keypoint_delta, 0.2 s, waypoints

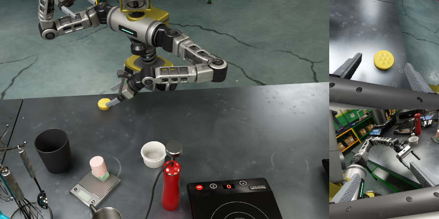R -350 679 1330, 78 34 -52, -59 14 -79, 110. L -230 956 1067, -80 60 7, 8 0 100, 95. Camera 2031, 0 70 72, 100 0 0

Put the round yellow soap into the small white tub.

R500500500 L498501500501500501500500501
